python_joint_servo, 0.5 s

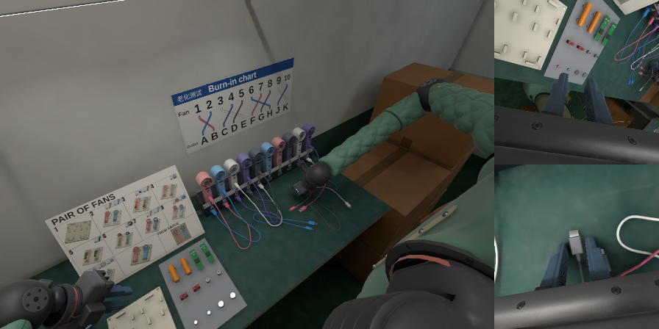R joints 72 51 -113 122 -153 64 -88, 626 -199 17, 47 1 -88, 2 -100 0, 25. L joints 109 104 -119 126 -75 66 -147, 486 513 255, 14 -48 -87, 24 -83 50, 24. Torso joints 796. Base. Camera 122 372 842, 64 -40 -66, -57 -82 -5
right.servo_j([1.261, 0.889, -1.974, 2.134, -2.664, 1.124, -1.528])
right.gripper.move(0.025)
left.servo_j([1.902, 1.820, -2.075, 2.200, -1.313, 1.149, -2.563])
left.gripper.move(0.024)
torso.move(0.796)
base.move(0.000, 0.000, 0.000)

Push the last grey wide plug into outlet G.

right.servo_j([1.262, 0.888, -1.974, 2.133, -2.662, 1.125, -1.528])
right.gripper.move(0.000)
